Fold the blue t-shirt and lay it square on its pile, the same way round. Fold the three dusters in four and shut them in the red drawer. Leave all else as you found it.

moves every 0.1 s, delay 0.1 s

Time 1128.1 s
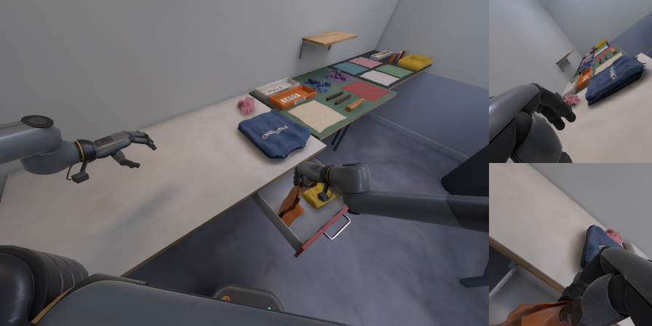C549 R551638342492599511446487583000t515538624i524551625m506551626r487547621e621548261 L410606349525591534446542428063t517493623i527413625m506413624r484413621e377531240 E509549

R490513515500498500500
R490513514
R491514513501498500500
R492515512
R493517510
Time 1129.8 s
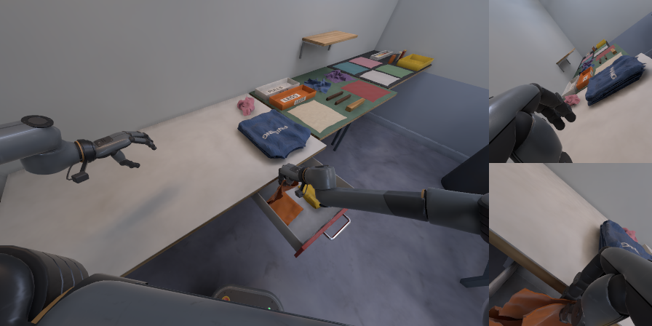C549 R542657355492599511443486581000t515538624i524551625m506551626r487547621e611566274 L410606349525591534446542428063t517493623i527413625m506413624r484413621e377531240 E509549

R503506496502499502500
R505512492505498504500
R507516489506498504500
R508515488506498504500
R508513488505498504500
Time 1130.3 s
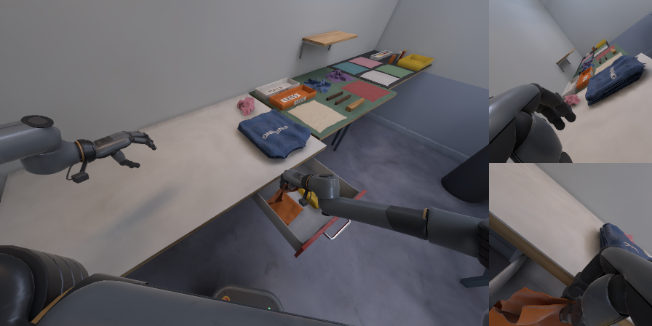C549 R544662351486597518442477578000t515538624i524551625m506551626r487547621e614579264 L410606349525591534445542428063t517493623i527413625m506413624r484413621e377531240 E509549

R509513487505498504500
R510512487505499504500
R511512486505499503500
R512511487505498503500
R511512487505498503500
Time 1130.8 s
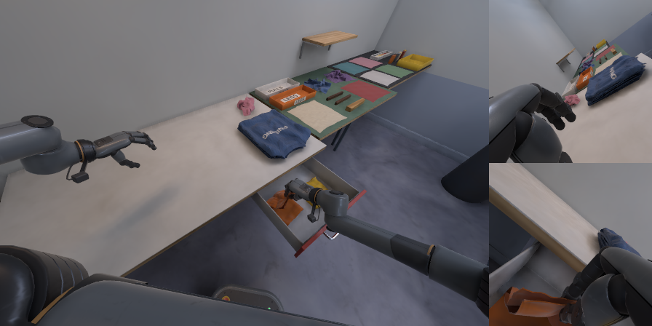C549 R549668345480595525441467574000t515538624i524551625m506551625r487547621e614590250 L410606349525591534446542428063t517493623i527413625m506413624r484413621e377531240 E509549

R509512489
R507512490500500500500
R506512492
R506513492498500499500
R506513492
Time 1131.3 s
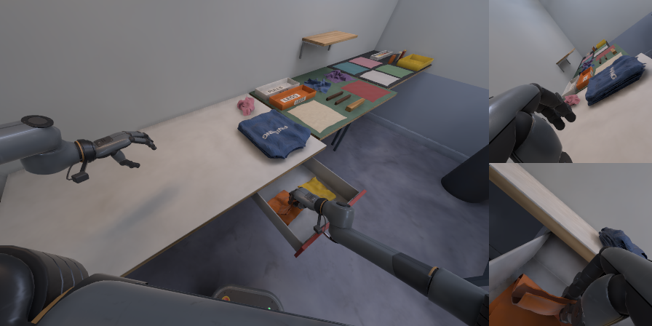C549 R553675340477593528441464572000t515538624i524550625m506551625r487547621e613597241 L410606349525591534446542428063t517493623i527413625m506413624r484413621e377531240 E509549

R505512493499500499500
R503508495
R501502499
hold
hold
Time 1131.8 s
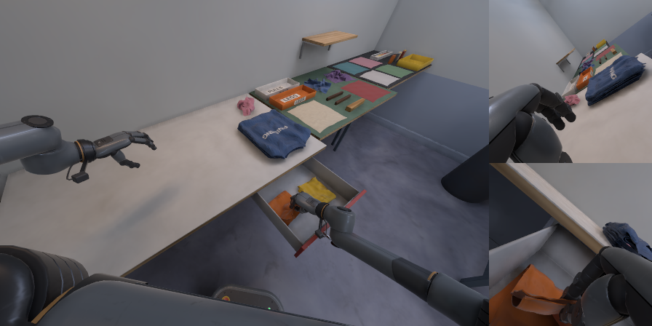C549 R555679337478594526440466573000t515538624i524550625m506551625r487547621e612598239 L410606349525591534446542428063t517493623i527413625m506413624r484413621e377531240 E509549

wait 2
R501505498498500499500
R502511496496500497500
R502512496495500496500
R502511496495500496500
R502509497496500497500
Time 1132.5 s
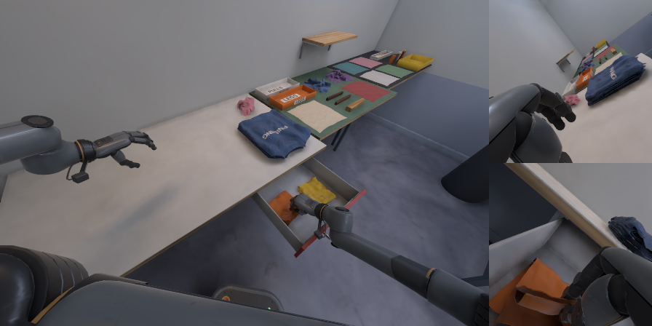C549 R555682336482596522439472574000t515538624i524551625m506551625r487547621e612597242 L410606349525591534446542428063t517493623i527413625m506413624r484413621e377531240 E509549

R501509498497500497500
R501508498497500498500
R500507499497500498500
R500506499497500497500
R500503499497500498500m500487493
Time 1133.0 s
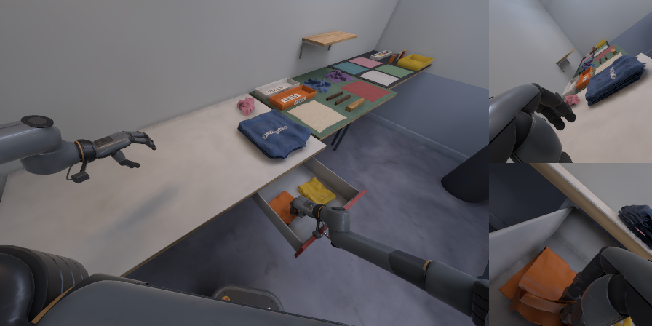C549 R556687335487598516438479576000t515538624i524551625m506551626r487547621e613595246 L410606349525591534446542428063t517493623i527413625m506413624r484413621e377531240 E509549

R501501499498500499500t505528487i499485493m500494495r499506501
R500500499499500499500t503504497i500504499m500509499r499511500
R500500499t502487500i502516501m500517499r498522502
R500499499t502483500i502519500m500517500r499516500
Rt501483501i502516499m500511500r499511499
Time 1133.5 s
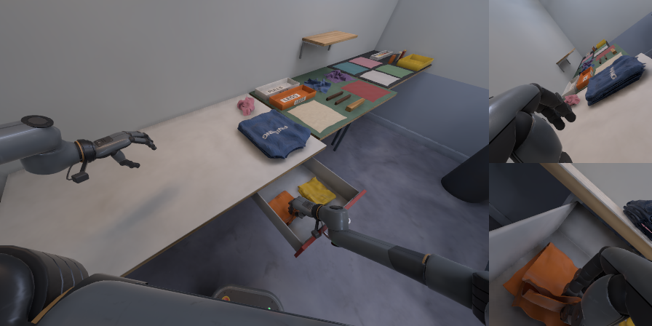C549 R556688334489599513438483576004t516538623i524556625m506560624r486560622e613592249 L410606349525591534446542428063t517493623i527413625m506413624r484413621e377531240 E509549

R500500499t500493500i501506499m500504500
R501500499t500499500
R501500499499500500500m500499500
hold
hold
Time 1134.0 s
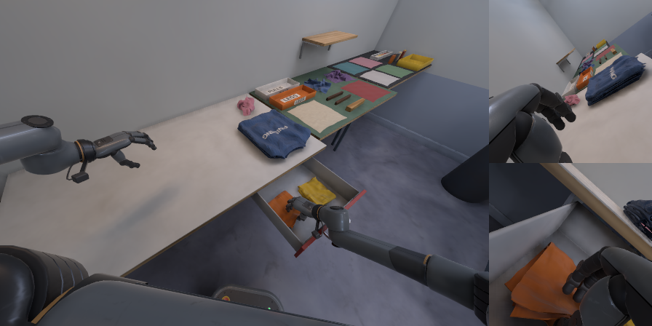C549 R557688333489599512438484577031t517523623i526570624m506570624r485571621e613592249 L410606349525591534446542428063t517493623i527413625m506413624r484413621e377531240 E509549

R501500499500500499500
R501500500
hold
hold
hold
R500500499499500500500t500494500i501506500m500506500r499506500
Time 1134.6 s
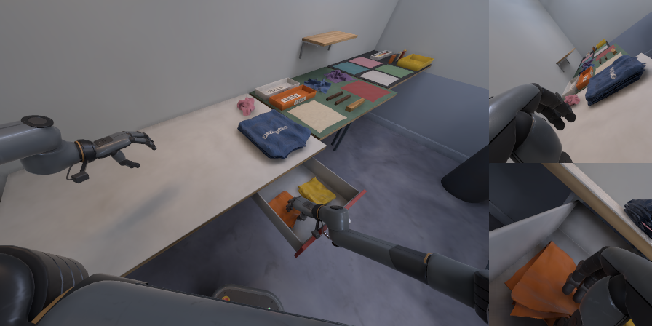C549 R557688333490599512438485577030t517523624i526570624m506570624r485571621e614592250 L410606349525591534446542428063t517493623i527413625m506413624r484413621e377531240 E509549

R500500499499500499500t500488500i501511500m500512500r499511500
R501499500499500499500t500484500i501515500m500516500r499514500
R501499499499500499500t500484500i501515500m500515500r499515500
R501500498499500499500t500490500
R500500498499500499500
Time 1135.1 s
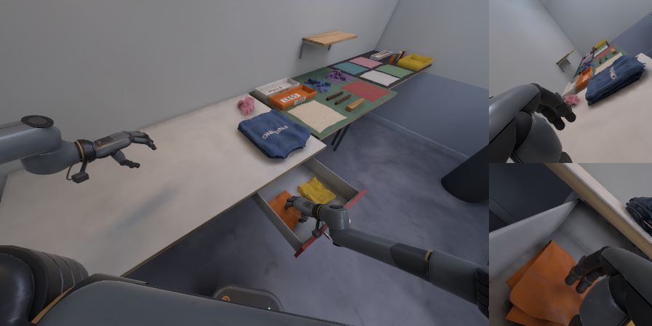C549 R557688333492599510438487577067t517505624i527588625m506588625r484588621e614590251 L410606349525591534446542428063t517493623i527413625m506413624r484413621e377531240 E509549

R500499499i500501500
R501499499499500499500
R501499498
R501498498499500500500
R502494497499501500500
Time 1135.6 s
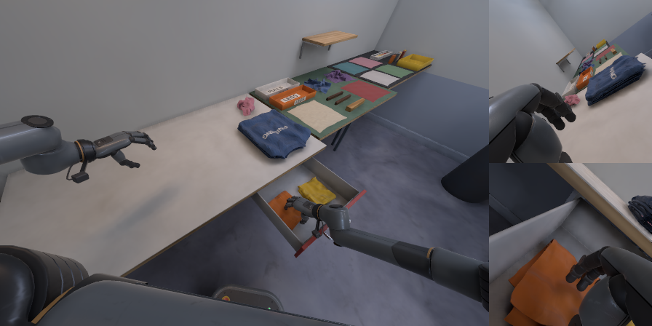C549 R558688332493599509437489577072t517503624i528591625m506591624r483591621e615588252 L410606349525591534446542428063t517493623i527413625m506413624r484413621e377531240 E509549

R502488497
R502482497
R502478497500501500500
R500472498500504500500
R499468498501506501500
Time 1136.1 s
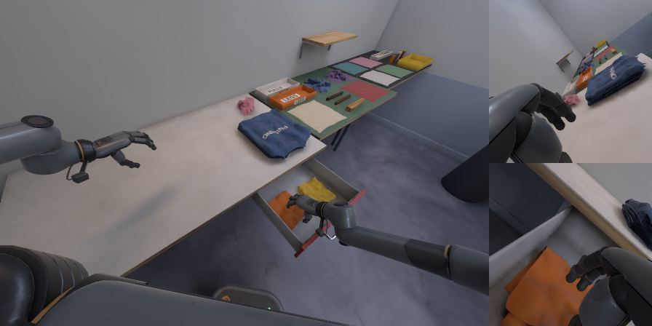C549 R559679330493599508439490579072t517503624i528591625m506591624r483591621e618581252 L410606349525591534446542428063t517493623i527413625m506413624r484413621e377531240 E509549

R498463498501507501500e511474495
R497460498501507501500e510470498
R496458499501507501500e509471496
R496461498501507501500t500503500i500497500m500497500r500497500e507474495
R497464498499507504500t500508500i499491500m500492500r501491500e506477493
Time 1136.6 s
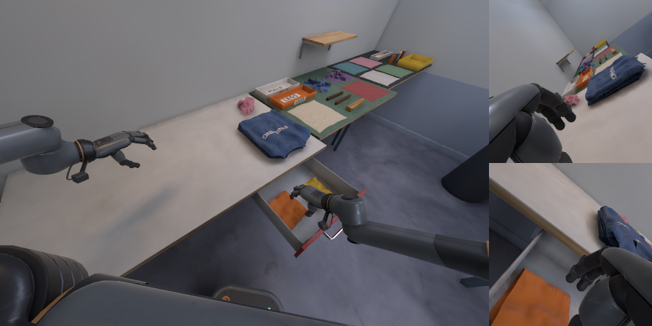C549 R557658330493599511450487586072t517503624i528591625m506590624r483591621e624567249 L410606349525591534446542428063t517493623i527413625m506413624r484413621e377531240 E509549

R497466499498508507500t500512500i499488500m500488500r501488500e505481491
R496467499498509509500t500511500i499488500m500488500r501488500e504481492
R496468499497510509500t500509500i500495500m500495500r500495500e503482493
R496469500497510509500t500502500i500496500m500496500r500496500e503483491
R496470500497509509500t500502500i500498500m500498500
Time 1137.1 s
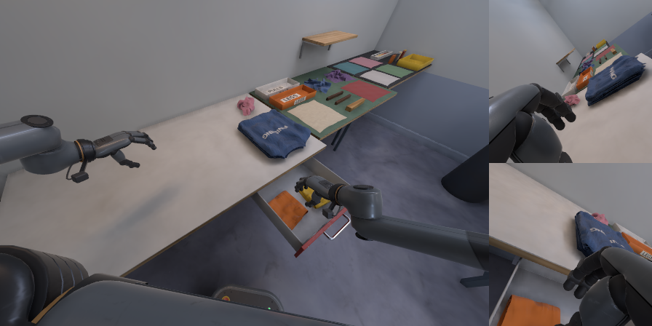C549 R555640329481598509468485593044t517517624i526577625m506577625r485577621e627556245 L410606349525591534445542428063t517493623i527413625m506413624r484413621e377531240 E509549

R495471501498509509500t500504499i500496499m500497499
R494473501497510509500t500501500i500499500m500499500
R494473501497510509500i500501500
R495476500498509508500t500499500
R496485500499505505500
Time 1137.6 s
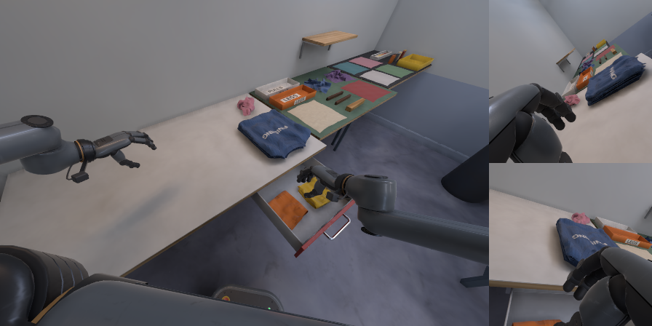C549 R552624330467594509488486598040t517518624i526575624m506575624r485575621e627549241 L410606349525591534446542428063t517493623i527413625m506413624r484413621e377531240 E509549

hold
hold
hold
hold
B501500499
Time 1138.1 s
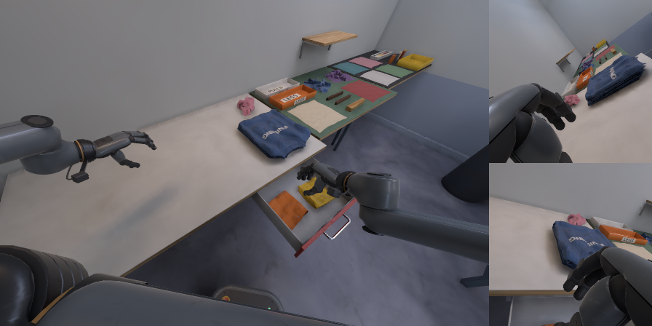C549 R551622330465593510491486599040t517518623i526575624m506575625r485575621e627548240 L410606349525591534446542428063t517493623i527413625m506413624r484413621e377531240 E509549

B507500495
B518500488
B531499478
L502502506 B543499469
R502503504 B552498463
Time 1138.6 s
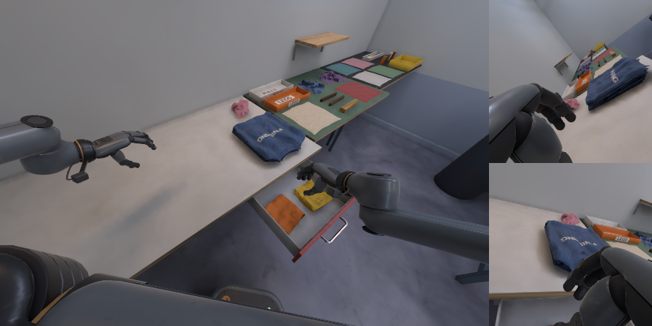C549 R551622330465593510491486599040t517518623i526575624m506575625r485575621e627548241 L410606350526590534446543428063t517493623i527413625m506413624r484413621e377531238 E509549

B559498460
R502500500 B563497458
B564497458
L501500500 B561498460
R500500500 B557498464
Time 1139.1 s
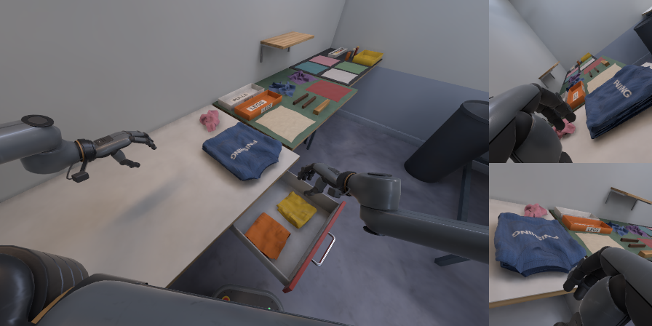C549 R551622329465593510491486599040t517518623i526575624m506575625r485575621e627548238 L410606349525591534446542428063t517493623i527413625m506413624r484413621e377531235 E509549

B549498468
B540499472
B528499482
R499498497 L498498495 B515500491
L498498496
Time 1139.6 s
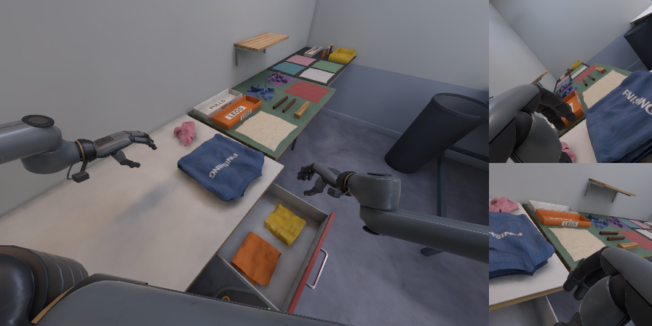C549 R551622329465593509491487599040t517518623i526575624m506575625r485575621e627548238 L410607349525591533445542427063t517493623i527413625m506413624r484413621e377531239 E509549

hold
hold
hold
hold
hold
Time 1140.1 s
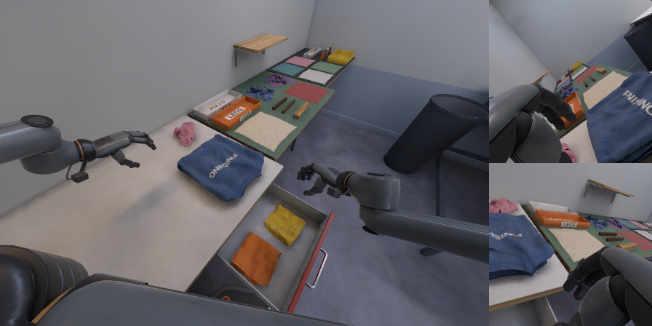C549 R551622330465593510491486599040t517518623i526575624m506575625r485575621e627548239 L410606349525591534446542428063t517493623i527413625m506413624r484413621e377531240 E509549

hold
hold
hold
hold
L501498505496496503500
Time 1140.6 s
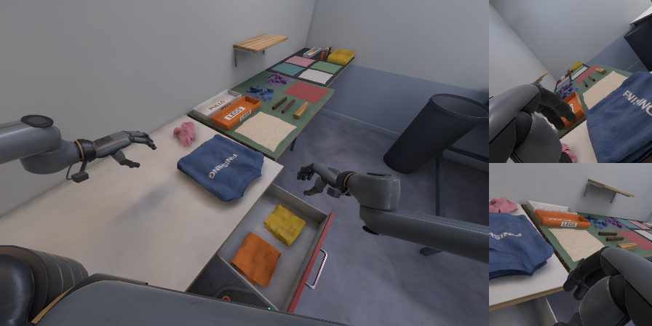C549 R551622330465593510491486599040t517518623i526575624m506575625r485575621e628548240 L410606349525591534446542428063t517493623i527413625m506413624r484413621e377531240 E509549

L501496509492491506500
L503495511491490507500e504484508
L503495512492490507500
L502494513494490506500
L503496513494491506500
